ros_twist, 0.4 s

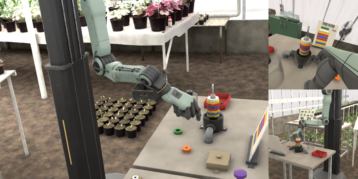R 557 -101 87, 8 33 -94, 98 -21 1, 53, tips 19 7 149, 20 105 150, 8 53 90, -13 48 80. Base. Camera 973 -1481 815, -41 83 -37, 91 40 -9

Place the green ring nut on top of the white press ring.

twist: {linear: {x: -0.068, y: -0.023, z: -0.038}, angular: {x: -0.54, y: 0.06, z: 0.46}}
gripper: {position: 0.054}
thumb: {thumb_x: 0.000, thumb_y: 0.000, thumb_z: 0.000}
index: {index_x: 0.000, index_y: 0.000, index_z: 0.000}
middle: {middle_x: 0.000, middle_y: 0.000, middle_z: 0.000}
ring: {ring_x: 0.000, ring_y: 0.000, ring_z: 0.000}
cmd_vel: {linear: {x: 0.000, y: 0.000}, angular: {z: 0.000}}
